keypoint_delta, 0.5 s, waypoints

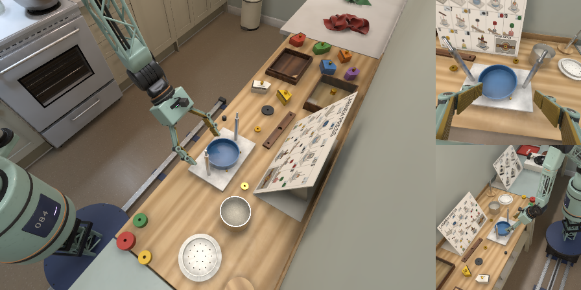R -74 735 484, 52 79 -34, -56 1 -83, 145. Base. Camera 1626, -3 83 56, 100 3 0

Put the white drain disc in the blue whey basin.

R427484409497500474495497505 B500500500
